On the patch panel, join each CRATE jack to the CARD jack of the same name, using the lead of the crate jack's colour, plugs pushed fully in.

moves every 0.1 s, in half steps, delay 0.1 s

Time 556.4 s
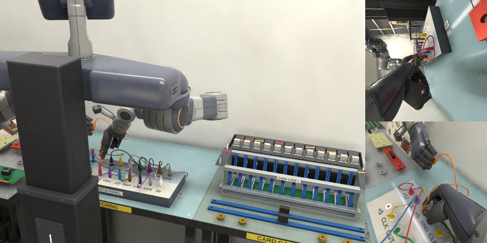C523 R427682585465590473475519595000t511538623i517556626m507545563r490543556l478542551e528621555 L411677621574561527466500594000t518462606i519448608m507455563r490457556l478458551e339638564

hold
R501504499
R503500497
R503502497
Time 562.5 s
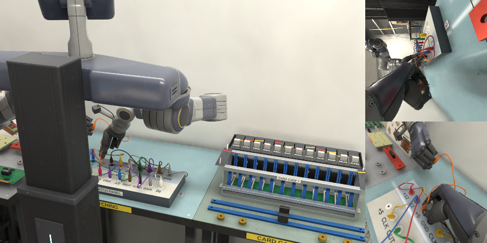C523 R426682585465590472475520595000t510538623i517556626m507545563r490543556l478542551e527622555 L411677621574561527466500594000t518462606i519448608m507455563r490457556l478458551e339638564

R501504499
R503502500
R503504500
hold
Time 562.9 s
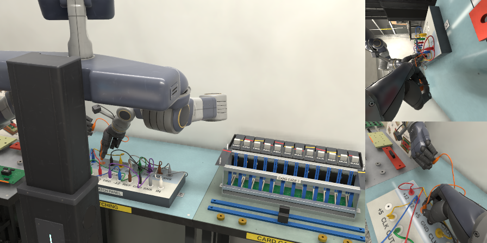C523 R427682585465590472475520595000t510538623i517556626m507545563r490543556l478542551e527622555 L411677621574561527466500594000t518462606i519448608m507455563r490457556l478458551e339638564

R500506497
hold
R501506499
R504504499
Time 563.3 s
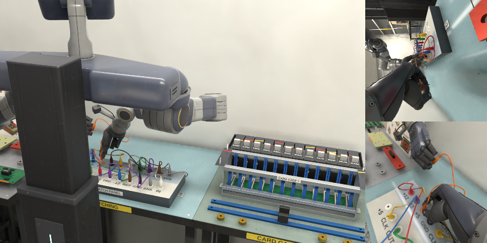C523 R426682585465590472475520595000t510538623i517556626m507545563r490543556l478542551e527622555 L411677621574561527466500594000t518462606i519448608m507455563r490457556l478458551e339638564

R503502500
R501504499
hold
R500506497
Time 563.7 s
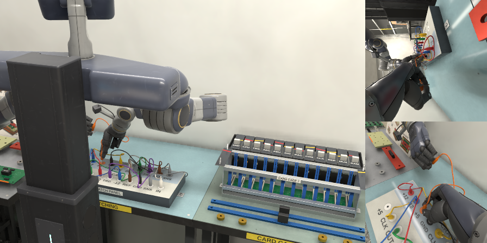C523 R427682585465590472475520595000t510538623i517556626m507545563r490543556l478542551e527622555 L411677621574561527466500594000t518462606i519448608m507455563r490457556l478458551e339638564

hold
R503504497
R506502497
R503502497
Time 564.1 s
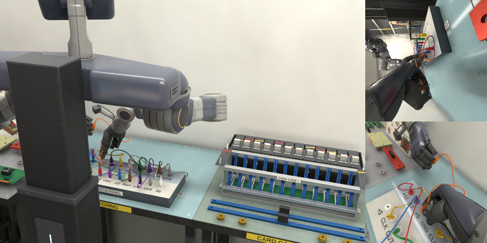C523 R427682585465590472475520595000t510538623i517556626m507545563r490543556l478542551e527622555 L411677621574561527466500594000t518462606i519448608m507455563r490457556l478458551e339638564

R501504499
hold
R501506499
hold
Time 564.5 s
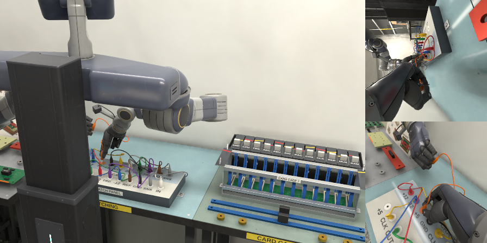C523 R427682585465590472475520595000t510538623i517556626m507545563r490543556l478542551e528622555 L411677621574561527466500594000t518462606i519448608m507455563r490457556l478458551e339638564

R504504496
hold
R503504497
hold
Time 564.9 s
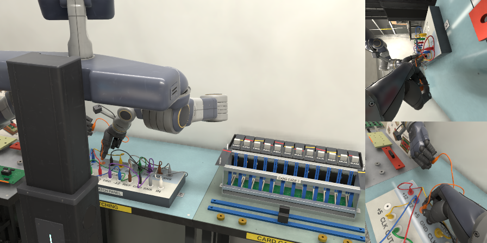C523 R427682585465590472475520595000t510538623i517556626m507545563r490543556l478542551e528622554 L411677621574561527466500594000t518462606i519448608m507455563r490457556l478458551e339638564

hold
R503506497
hold
R504504496
R503502494
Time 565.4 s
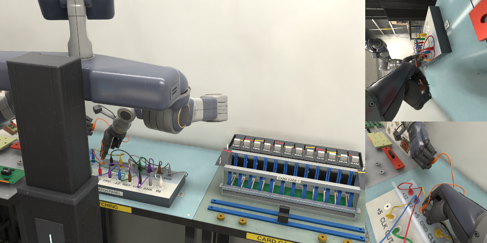C523 R427683585465589473475519595000t510538623i517556626m507545563r490543556l478542551e528623554 L411677621574561527466500594000t518462606i519448608m507455563r490457556l478458551e339638564

R503504494
hold
R503506497
R503508497
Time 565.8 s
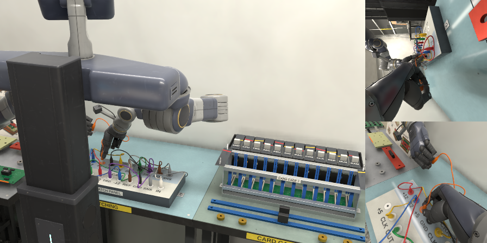C523 R427682585465590473475519595000t510538623i518556626m507545563r490543556l478542551e528623554 L411677621574561527466500594000t518462606i519448608m507455563r490457556l478458551e339638564

R503506494
R503504492
R503504494
hold
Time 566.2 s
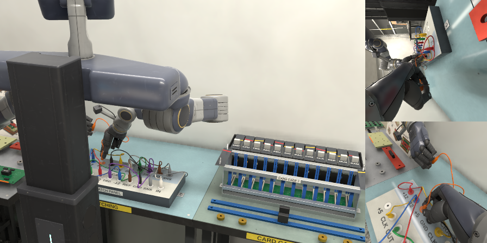C523 R427682585465590473475519595000t510538623i518556626m507545563r490543556l478542551e528623554 L411677621574561527466500594000t518462606i519448608m507455563r490457556l478458551e339638564

R503506497
hold
hold
R501504493
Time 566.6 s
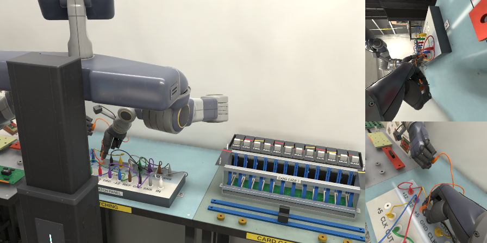C523 R427682585465590473475519595000t510538623i518556626m507545563r490543556l478542551e528623554 L411677621574561527466500594000t518462606i519448608m507455563r490457556l478458551e339638564

R500502492
R500502492
R500502492
R499500493
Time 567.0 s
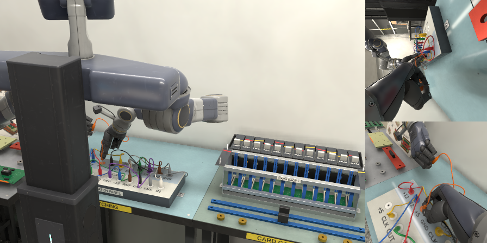C523 R427682584465590473475519595000t510538623i518556626m507545563r490543556l478542551e528623554 L411677621574561527466500594000t518462606i519448608m507455563r490457556l478458551e339638564

R500502494
R500500494
R499500499
R499502499
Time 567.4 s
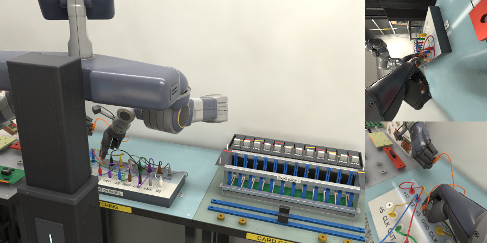C523 R427682584465590473476519595000t509538623i518556626m507545563r490543556l478542551e528623554 L411677621574561527466500594000t518462606i519448608m507455563r490457556l478458551e339638564

R501504499
R501504499
hold
hold
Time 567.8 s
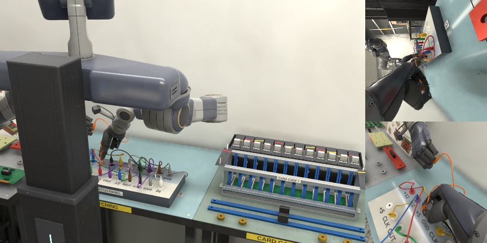C523 R427682584465590473475519595000t509538623i518556626m507545563r490543556l478542551e528623554 L411677621574561527466500594000t518462606i519448608m507455563r490457556l478458551e339638564

R499502499
hold
R500500500
R499498501
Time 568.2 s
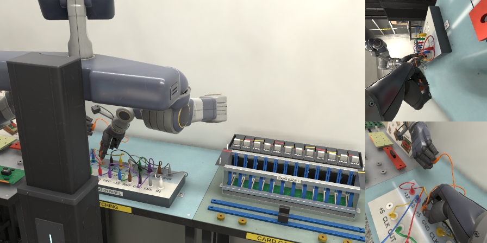C523 R426682584465590472475520595000t509538623i518556626m507545563r490543556l478542551e527623554 L411677621574561527466500594000t518462606i519448608m507455563r490457556l478458551e339638564

R497500500
R500498500
R500498500
R500500500
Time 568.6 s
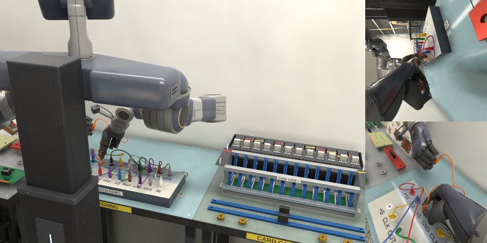C523 R426682584465590472475520595000t509538623i517556626m507545563r490543556l478542551e527623555 L411677621574561527466500594000t518462606i519448608m507455563r490457556l478458551e339638564

R500502497
R501506496
hold
R503506497
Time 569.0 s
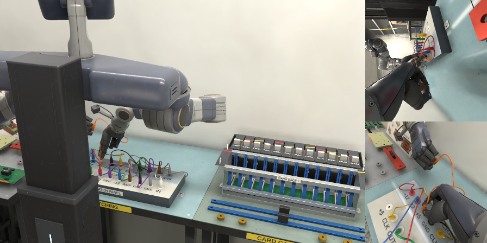C523 R426682585465590473475519595000t509539623i518556626m507545563r490543556l478542551e527623555 L411677621574561527466500594000t518462606i519448608m507455563r490457556l478458551e339638564

R503506497
R503502497
hold
hold
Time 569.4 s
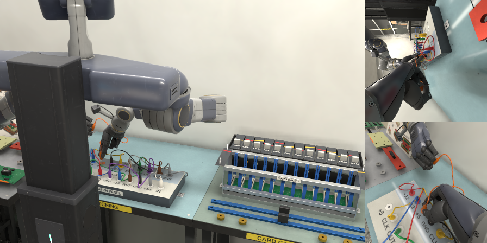C523 R426682585465590473475519595000t509539623i518556626m507545563r490543556l478542551e527623555 L411677621574561527466500594000t518462606i519448608m507455563r490457556l478458551e339638564

R500500500
R503500500
hold
R503498500
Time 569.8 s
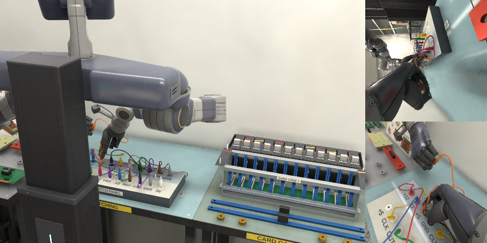C523 R426682585465590472475520595000t509538623i518556626m507545563r490543556l478542551e527623555 L411677621574561527466500594000t518462606i519448608m507455563r490457556l478458551e339638564

R503500500
R503504500
R501504499
R500504497
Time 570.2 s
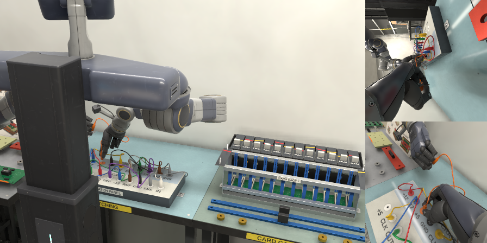C523 R426683586465590472475520595000t509539623i517556626m507545563r490543556l478542551e527623554 L411677621574561527466500594000t518462606i519448608m507455563r490457556l478458551e339638564

R500506497
R500508497
hold
R501508496
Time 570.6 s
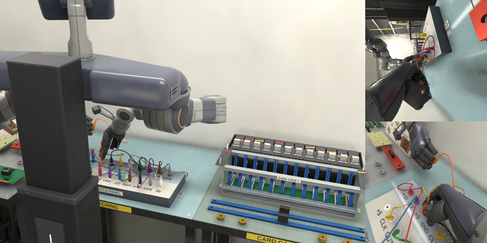C523 R426683586465590473475519595000t509538623i518556626m507545563r490543556l478542551e527624554 L411677621574561527466500594000t518462606i519448608m507455563r490457556l478458551e339638564

hold
hold
R500506497499500499500
hold
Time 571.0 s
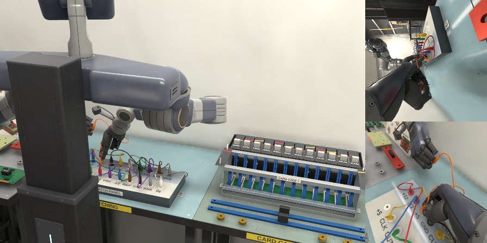C523 R426684585465590473475519595000t509538623i518556625m507545563r490543556l478542551e527624554 L411677621574561527466500594000t518462606i519448608m507455563r490457556l478458551e339638564

R503504497
R501498499
hold
R500500497501500501500
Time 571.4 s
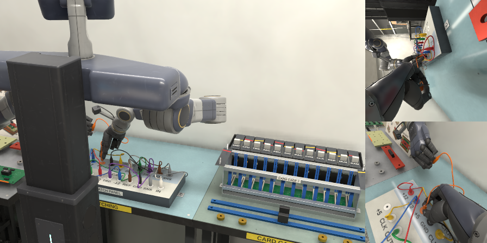C523 R426683585466590472475520595000t509538623i518556625m507545563r490543556l478542551e527624554 L411677621574561527466500594000t518462606i519448608m507455563r490457556l478458551e339638564

hold
hold
R500504494
R503508492501500501500t509525490i504473487
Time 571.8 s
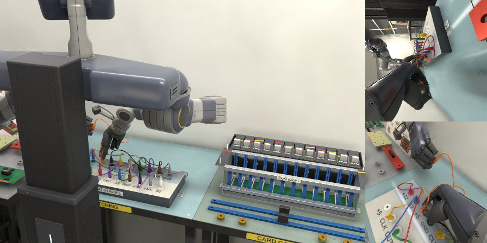C523 R426683585465590473475520595000t509538623i518556625m507545563r490543556l478542551e527624554 L411677621574561527466500594000t518462606i519448608m507455563r490457556l478458551e339638564

R503510492
R501512493
R501510496
hold
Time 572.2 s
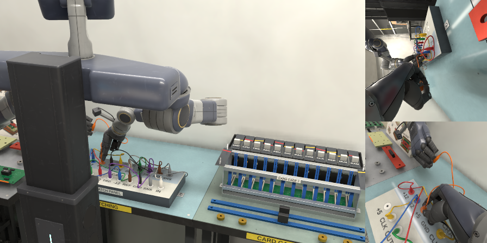C523 R426685585465590473475518595000t508537623i517555625m507545563r490543556l478542551e528626553 L411677621574561527466500594000t518462606i519448608m507455563r490457556l478458551e339638564

R503508494
hold
hold
R501510496
